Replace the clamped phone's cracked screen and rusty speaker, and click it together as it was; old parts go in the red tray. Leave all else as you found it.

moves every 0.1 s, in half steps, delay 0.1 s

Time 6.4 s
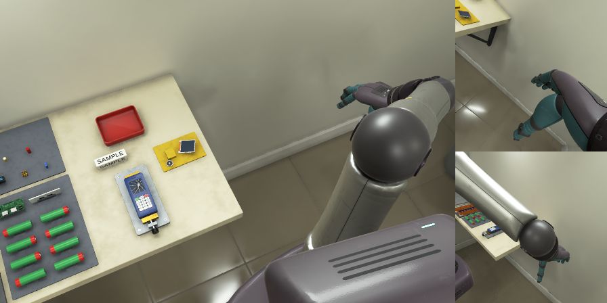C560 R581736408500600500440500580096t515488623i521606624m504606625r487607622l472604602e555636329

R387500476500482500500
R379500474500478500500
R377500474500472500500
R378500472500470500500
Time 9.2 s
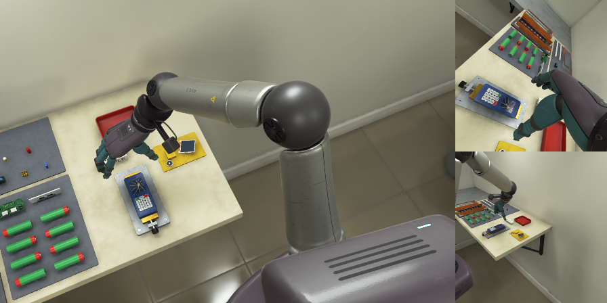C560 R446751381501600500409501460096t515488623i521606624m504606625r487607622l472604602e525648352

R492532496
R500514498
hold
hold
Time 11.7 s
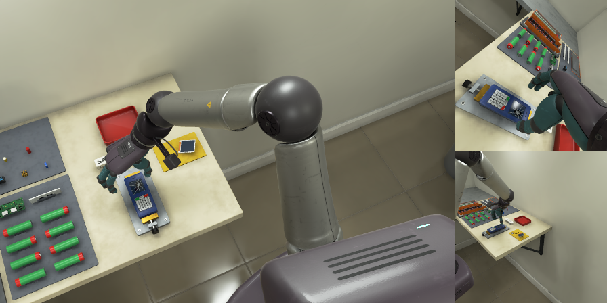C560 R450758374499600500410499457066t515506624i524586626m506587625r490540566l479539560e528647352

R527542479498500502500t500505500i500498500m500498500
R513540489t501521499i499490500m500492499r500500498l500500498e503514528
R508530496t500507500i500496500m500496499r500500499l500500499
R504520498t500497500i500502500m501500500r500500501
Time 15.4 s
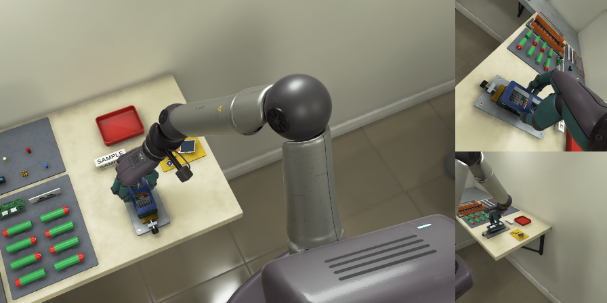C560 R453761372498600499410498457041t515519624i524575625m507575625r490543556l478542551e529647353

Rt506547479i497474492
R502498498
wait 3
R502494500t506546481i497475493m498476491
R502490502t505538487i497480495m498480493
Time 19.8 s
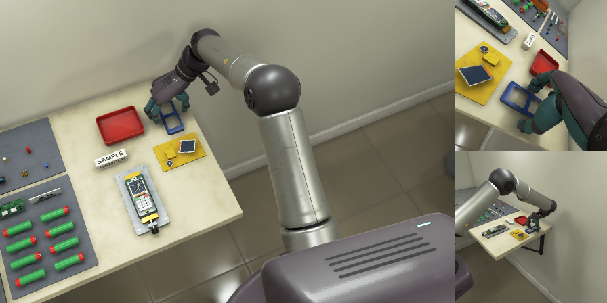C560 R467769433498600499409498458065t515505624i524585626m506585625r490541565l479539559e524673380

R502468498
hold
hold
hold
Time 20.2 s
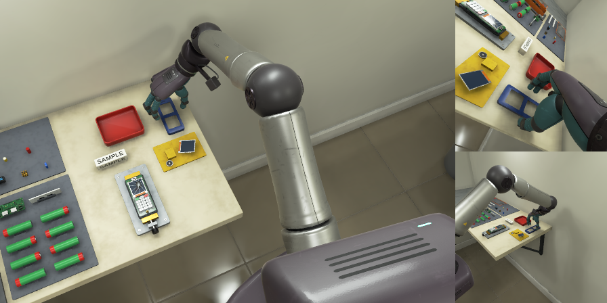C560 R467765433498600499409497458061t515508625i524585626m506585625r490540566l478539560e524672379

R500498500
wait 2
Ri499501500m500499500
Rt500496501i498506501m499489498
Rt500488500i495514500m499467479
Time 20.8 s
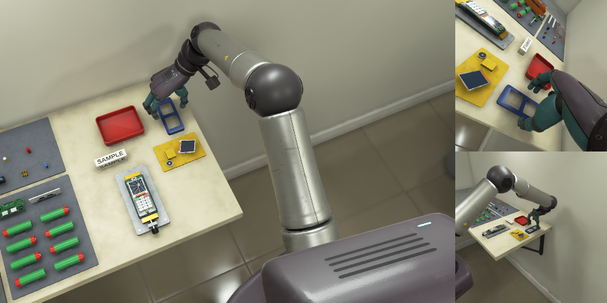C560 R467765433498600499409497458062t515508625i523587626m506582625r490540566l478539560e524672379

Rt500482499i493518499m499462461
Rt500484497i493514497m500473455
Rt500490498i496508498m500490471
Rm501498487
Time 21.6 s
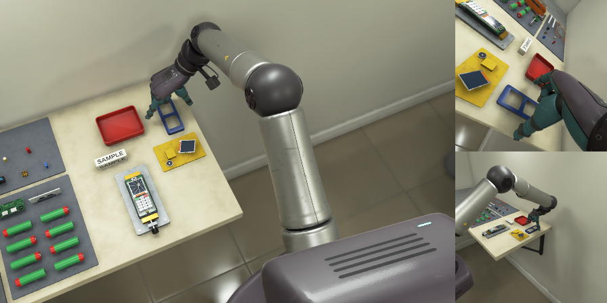C560 R467765433498600499409497458068t515490624i515603624m506544574r490540566l478539560e524672379

R496476456t500513501i500487501
R492474424t500509496i499489492e510446457
R489480394t500510491i500489488e511434443
R488488376502500498500t500511485i501489483e511432435
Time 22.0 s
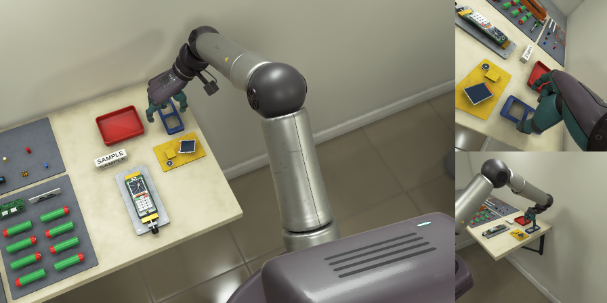C560 R465761423498600499409497458042t515506622i515584619m506543574r490540566l478539560e525663372

R485494369t501510485i502490488
R485496367t501512490i501490494
R485498367t502512495i501490499
R487498366500500498500i501488500
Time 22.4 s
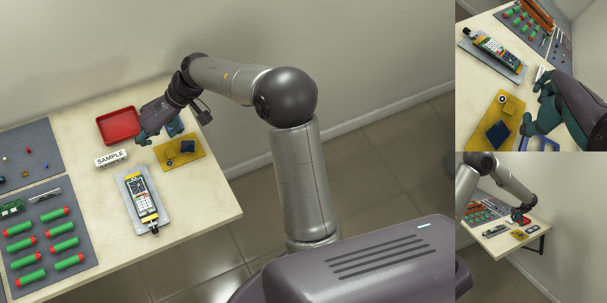C560 R462760400499600500409499458022t516520607i517572608m506543574r490540566l478539560e526653360

R487500368500498498500t501509499i501488500
R485500369i501495500
R485504371t500505500i500495500e507470450
R487510372t500506500i500497500e508474458
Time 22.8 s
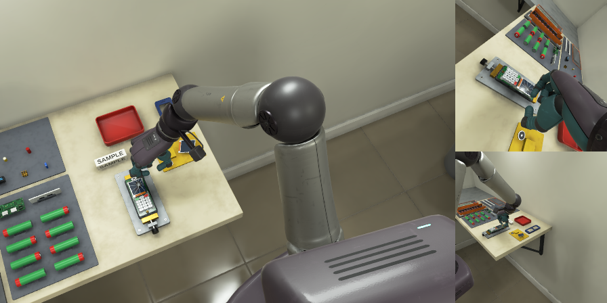C560 R460761378499600500409500458008t517529606i518562608m506543574r490540566l478539560e527646350

R490518392t500500501i500498499e503484472
R494524422t500500499i501495498m500500499r500500499l501501499e495494488
R496522456500500500500t500502500i500499500m500500501r500500501l501500500e494502500
R499514480t500501499i500498500m499500500r501500500e496504504
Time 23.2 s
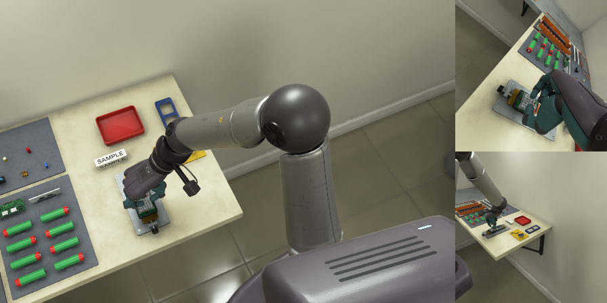C560 R458764363500600500410500457004t517531606i519558607m506543573r490540566l479539559e527644347

Rt501506498i501496498m500500498r500500498l500500498e498502504
R502500498500500500500t500501500i500500499m500501500r500500499l500501500
Rt501504499i501497499m500500499r500500499l500500499
Rt500500501i499503502m500500502r500500502l500500501
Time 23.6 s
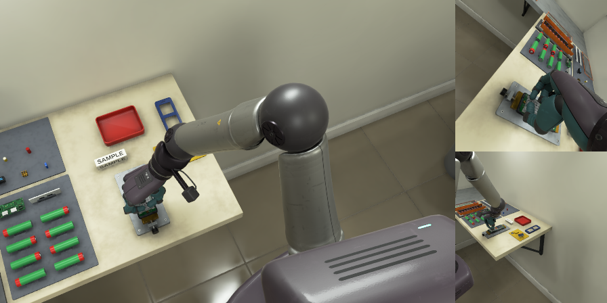C560 R458765362500600500409500458000t518535606i519556606m506544573r490540565l479539559e527644347

R504500498
R504506494i499503501r500500501
R505514490
R505516490500502500500
R504516494
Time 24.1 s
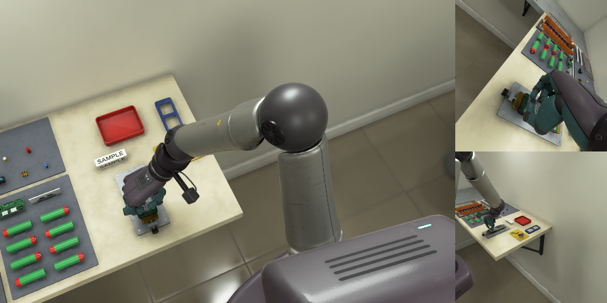C560 R458767361500600500410500457001t518535606i518559608m506543574r490540566l479539559e526645348

R504512496
R502510500
R502506500
R502504500
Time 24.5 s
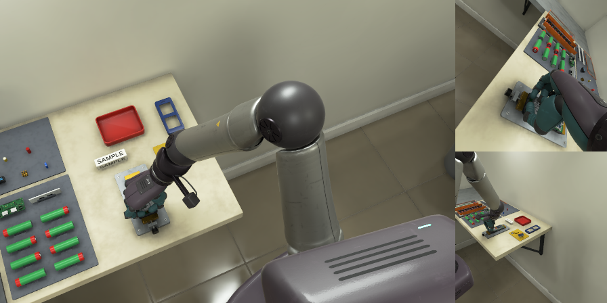C560 R458769361500600500409500458001t518535606i518559608m506543574r490540566l479539559e526646349

hold
hold
Rt500505500i501496501
hold
hold
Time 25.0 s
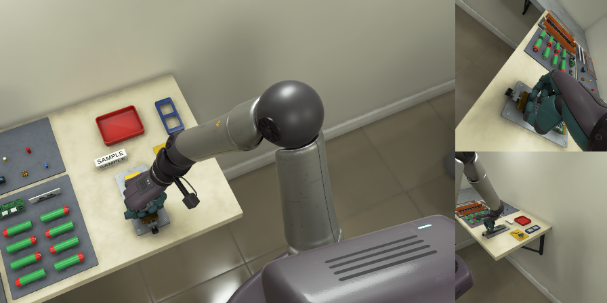C560 R458769361500600500409500458000t518537607i519556608m506543574r490540566l479539559e526646349

Rt500498500i500495500
Rt500499499i500498499
Rt500502498i500497498m500500497r500500498l500500498
Rt500504497r500500497l501500497
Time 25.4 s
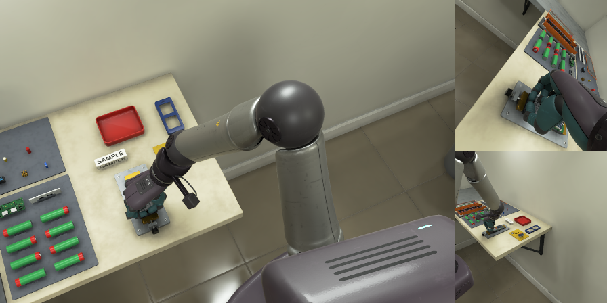C560 R458769361500600500409500458000t518536606i519554607m506543574r490540566l479539559e526646349

Rt500504498i500497499m500500497
Rm500500497r500500497l501501497
Rm500500497r500500497
Rm500500497l500500498
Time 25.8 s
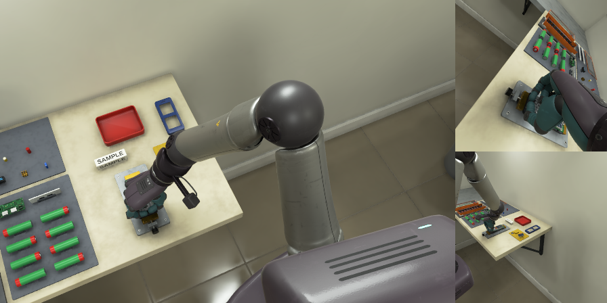C560 R458769361500600500409500458000t518537606i519553607m506544570r490540562l479540555e526646349

Rm500500497r500500497l500500498
hold
Rm500500497r500501498l500501498
R502498500
R502496500
Rt500504498m500501499r499501499
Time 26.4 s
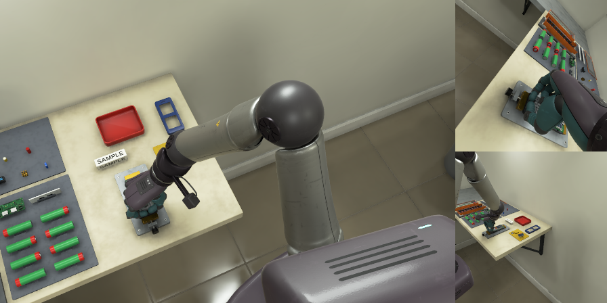C560 R458769361500600500409500458000t518537606i519553607m507544565r491541559l479541552e526646349

R502496500
R502496500r499501499
Rt500503499i500498499m500500501r500501500l500500501
R502496498m500500502r500500501
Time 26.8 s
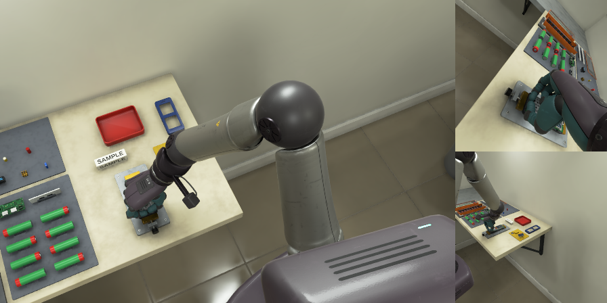C560 R458769361500600500409500458000t517538606i519553608m507545565r490542558l479541552e526646349

R502496498m500499503r500500502l500500502
R502494500
R504494496
R508494492
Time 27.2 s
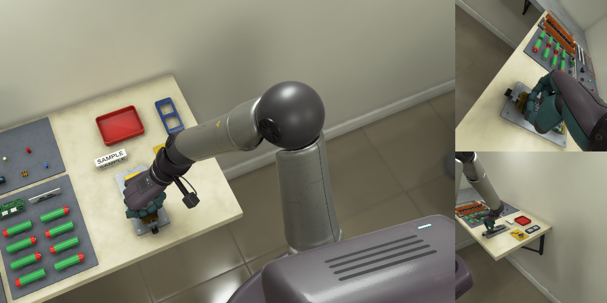C560 R458768361500600500409500458000t517538606i519553608m507544567r490542560l478541554e526645348

R509498486
R509502484500498500500
R507508486
R506510492
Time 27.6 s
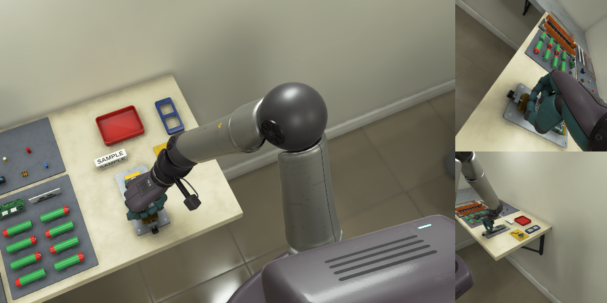C560 R459768359500600500409500458000t517538606i519553608m507543567r490542560l478541554e526645348

R504510496
R502508498
R502506500t500501500i500499500
R502502500t500501500i500499500
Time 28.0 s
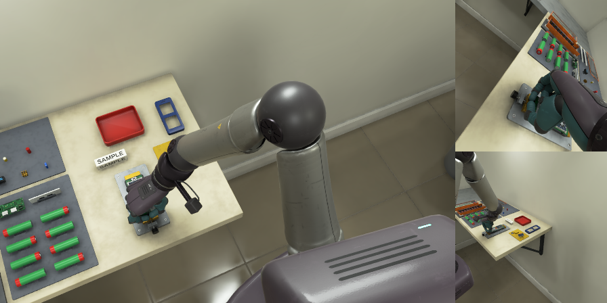C560 R459770358500600500410500457000t517538606i519553608m507543567r490542560l478541554e526646349

Rt500498500i500502500
Rt500496500i500504500
Ri499505500
Rt500499500i499504500m500500502r500500502l500500502
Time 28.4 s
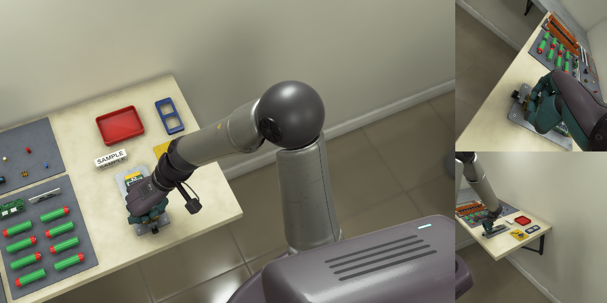C560 R459770358500600500409500457000t517536606i519556608m507544568r490542560l478541554e526646349

Rm500500505
hold
Rm500500504r500500502l500500502
Rr500500502
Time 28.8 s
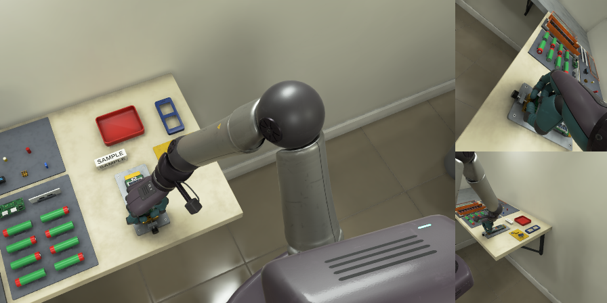C560 R459770358500600500409500457001t517535606i518559608m507543572r490542562l478541556e526646349

Rt500499500m500500502r500500502
Rr500500502
Rl501499501
Rr500499501
Rr500499501
R502494500l500499501
R502488500r500499501
R502480500
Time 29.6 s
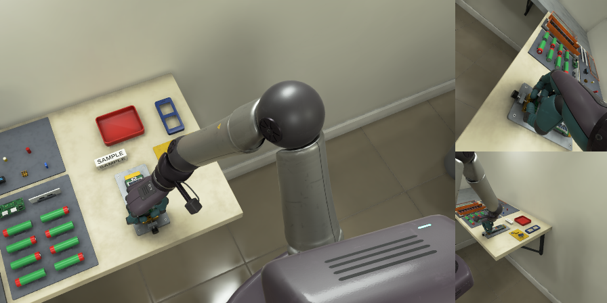C560 R459770358500600500409500457002t517534606i518559608m507543574r490541565l478539559e526645349

R502474502t500497501i499504500
R497462514498500498500l501500500
R486454535496502498500t500497500
R471458566490504497500i500501500e487510513
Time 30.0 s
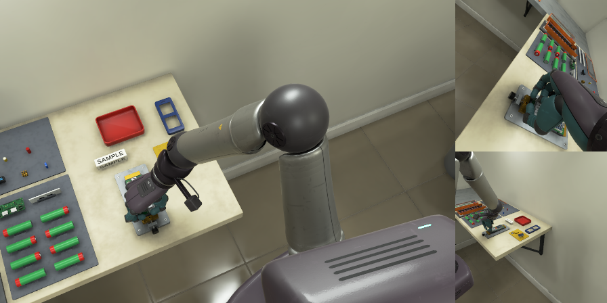C560 R459765359501600500409500457006t517532607i518562608m507543574r490540566l479539559e527643345

R459472594486506493500e470532544
R452492611482506493500
R452508613484506493500
R464522586488504495500
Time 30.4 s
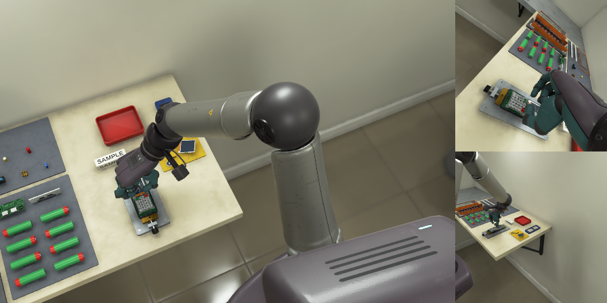C560 R452761375504600491408500460007t517531606i518563608m507543574r490540566l479539559e521650354

R479528555
R491522524496502498500
hold
R500502502
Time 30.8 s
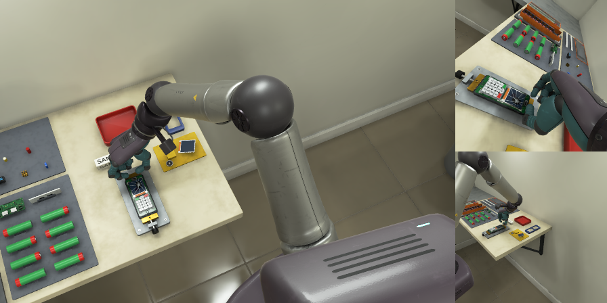C560 R448765384506599486408500462007t517531606i518563608m507543574r490540566l479539559e516656360

R502500500
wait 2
R504504496
R504510492502500502500
R504514492
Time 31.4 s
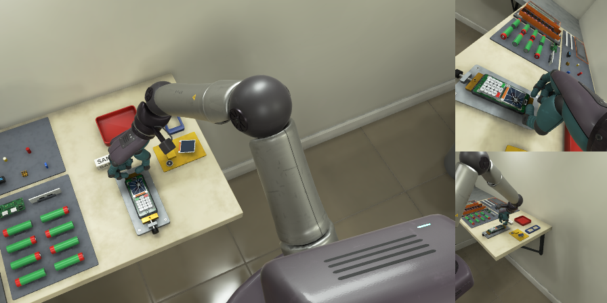C560 R448766384506599486407500462007t517531606i518563608m507543574r490540566l479539559e516656360

R504514496
R502512498
R502510500
R502506500
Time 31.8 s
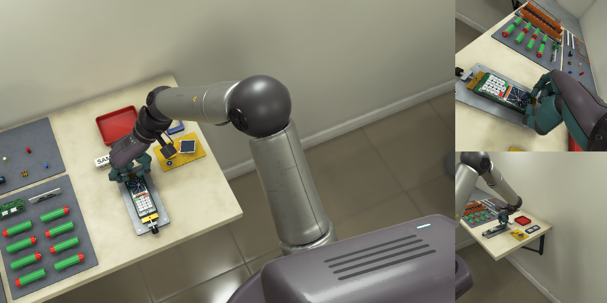C560 R448769383505599487407500462007t517531606i518563608m507543574r490540566l479539559e516657361

R502502500
hold
Rt500504501i500496500
Rt500502500i500497499m499500499r500500499
Rt501503499i501497498m500500497r500500497l500500498
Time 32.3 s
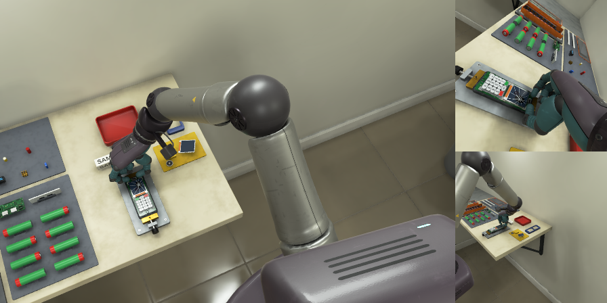C560 R448769383505599487407500462005t517533606i518561608m507543574r490540566l479539559e516657361

Rt501502498i501498498
Ri500498499m500500497r500500497l501500497
Rt500501500m500500497r500500497
Rm500500497l501501498
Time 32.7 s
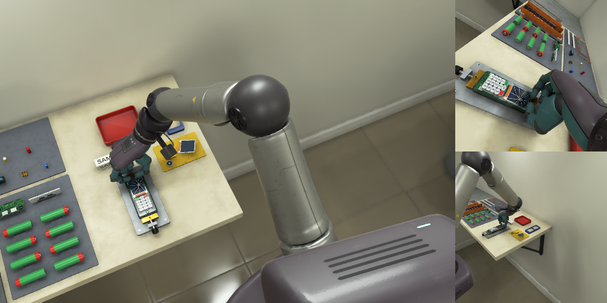C560 R448769383505599487407500462001t518535605i519559606m506543571r490540563l479539557e516657361

Rt500501500i500499500m500500497r500501498l500501498
hold
Rt500502499i500499500r500501499
Rr500501499
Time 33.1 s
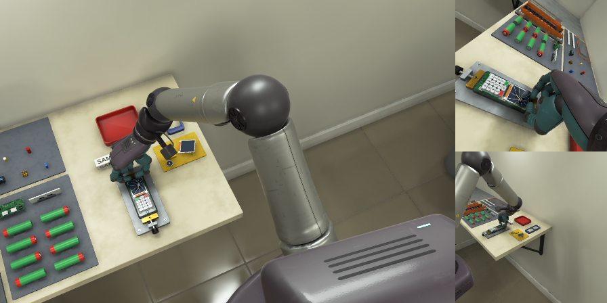C560 R448769383505599487407500462001t518535606i518558607m507543568r490541561l479540555e516657361

hold
Rt500501500
Rm500500501
hold
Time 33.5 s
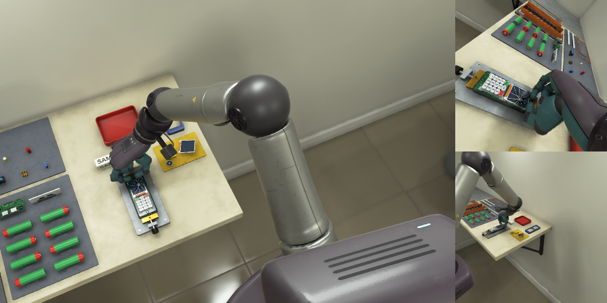C560 R448769383505599487407500462001t518535606i518559607m506543567r490541560l479540554e516657361

hold
R502496498
R502492498
R502488498i500498500
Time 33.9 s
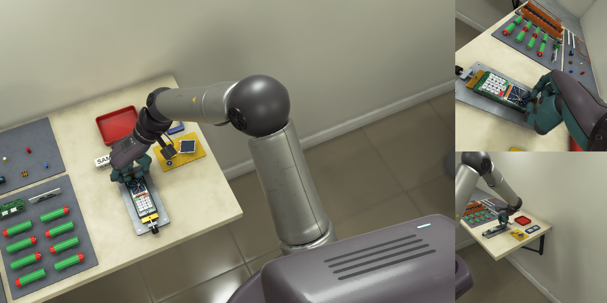C560 R448769383505599487407500462001t518535606i518558607m507543568r490541560l479540554e516657361

R502484502
R500480506t500502500
R500482506
hold
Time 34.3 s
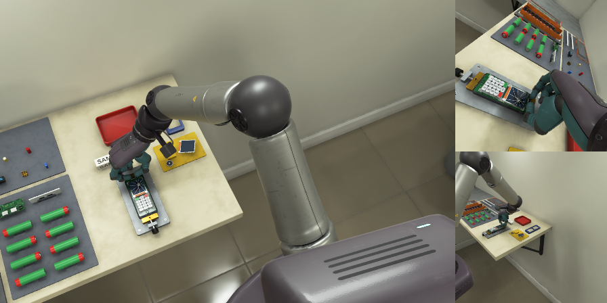C560 R448766384505599487407500462001t518535606i518558608m507543568r490541560l479540554e516656359

R502494502
hold
Rt500502499
hold
R500498500
R494492494
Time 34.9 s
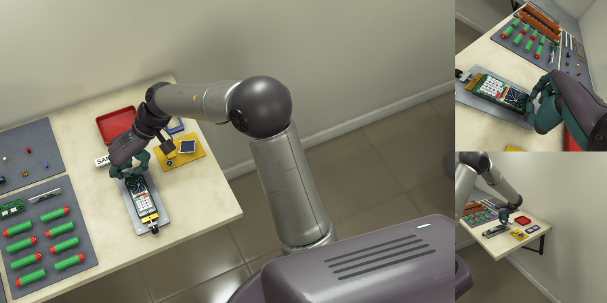C560 R447765384505599487407500462001t518535607i518558608m507543568r490541560l479540554e516656359

R479484487
R453482472500498500500e482502491
R426486460e467510490
R409504451e454522492
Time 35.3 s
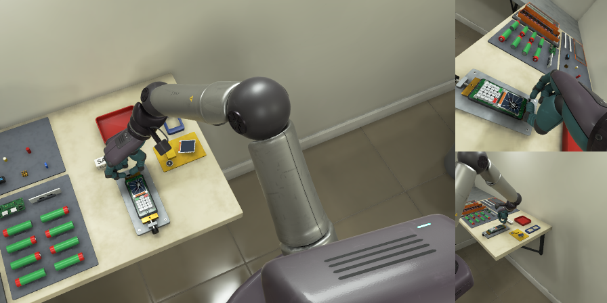C560 R442763381506599487408500462001t518535607i518558608m507543568r490541560l479540554e514656358

R407520449e446530495
R430540460
R457552474
R481548487
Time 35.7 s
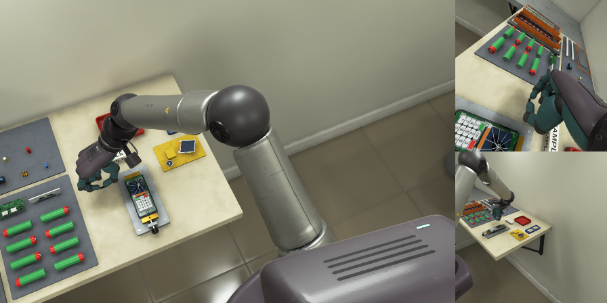C560 R428767374506599487408500461001t518535607i518558608m507543568r490541560l479540554e505661358

R496538496
R500524498
R502514500
R502508500
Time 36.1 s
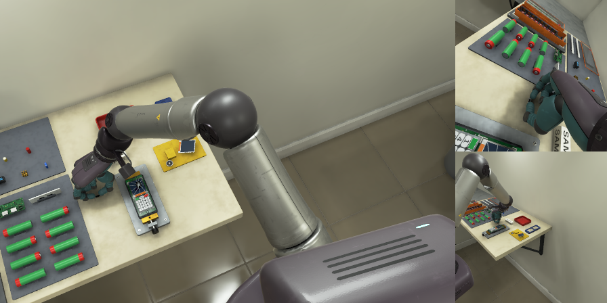C560 R426774373506599487408500461001t518535607i518558608m507543568r490541560l479540554e503664359

R502504500
hold
hold
hold
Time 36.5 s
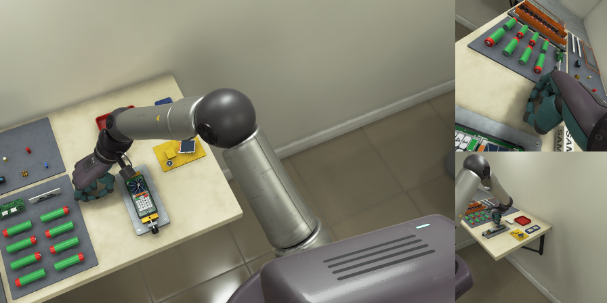C560 R426775373506599487408500461001t518535606i518558608m507543568r490541560l479540554e503665360

Rt500501500i500499500
Rt500499500i500501500
Rt500496500i500503500
Ri500504500
Rm500500502r500500502l500500502
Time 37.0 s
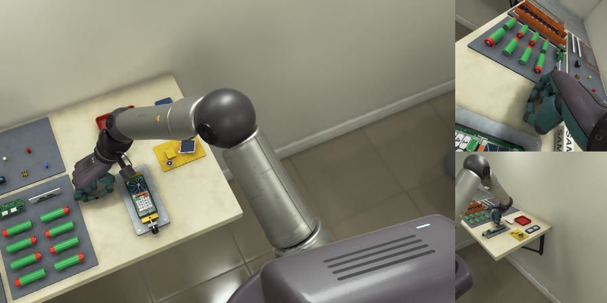C560 R426775373506599487408500461003t518533606i518560608m507543568r490541560l479540554e503665360

Rt500499500m500500504l500499503
R504492500m500500505r500500503l500499504
R504486500
R504476500r500500502
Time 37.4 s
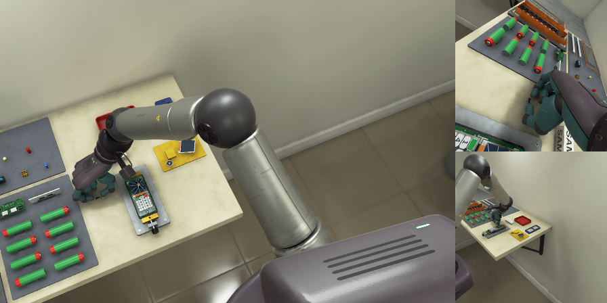C560 R426775373506599487408500461006t518531606i518562608m507543573r490541563l479539558e503664359

R502470500t500494500i499506500m500500501r500500502l500500501
R504466500t498486501i498514500
R506462500
R514460499t499492500r500499501
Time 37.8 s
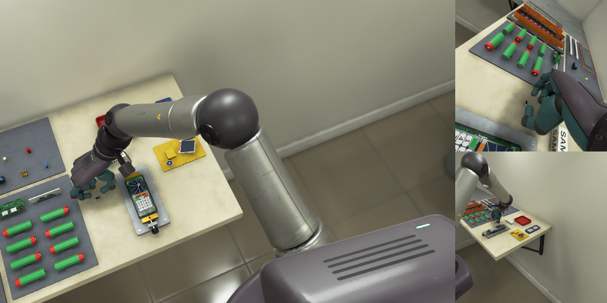C560 R426770373506599487408500461019t517523607i517571608m506543574r490541565l478539559e504662357

R522458501500498500500t500497499
R534460502r500499501e530474494
R544466504500496500500
R554474503
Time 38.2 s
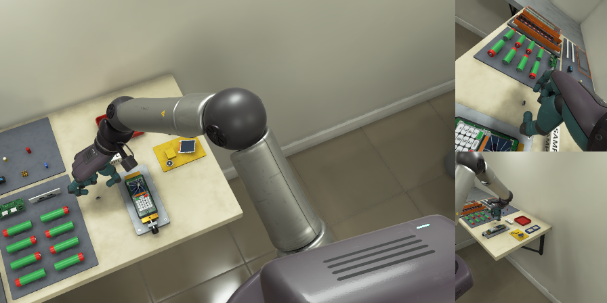C560 R430763373506599487408500461027t516518606i516576608m506543574r490540566l478539559e509657355

R562484503500496500500
R566492505
R566498505500496500500
R564502505
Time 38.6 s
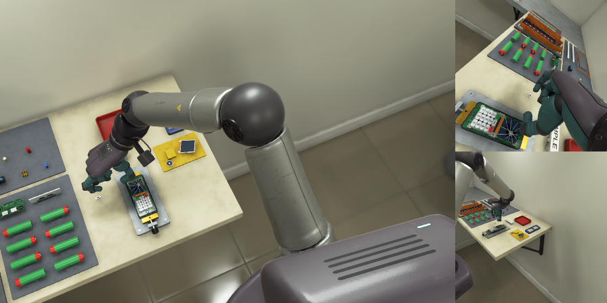C560 R440761374506599487409500459027t516517606i516576608m506543574r490540566l478539559e515653354

R560506503
R550512503500498500500
R538516502
R524516503
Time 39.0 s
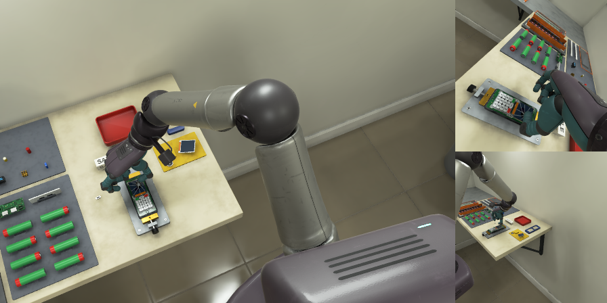C560 R449762375506599487410500457027t516517606i516576608m506543574r490540566l478539559e519651355

R514514499
hold
hold
hold
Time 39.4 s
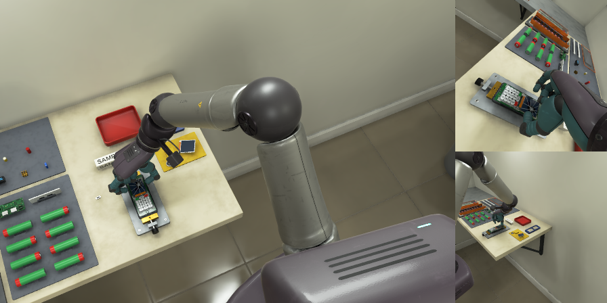C560 R452765375506599487410500457027t516517606i516576608m506543574r490540566l478539559e519652355

hold
R506500492
R509504486
R511512481502500502500
R511522483
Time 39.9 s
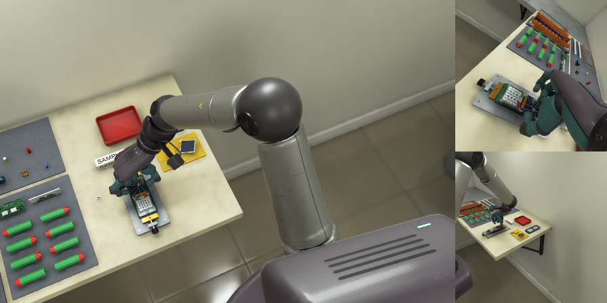C560 R452765373506599488410500457027t516517606i516576608m506543574r490540566l478539559e519651355

R507524490
R506522496e501512516
R502514498
R502508500
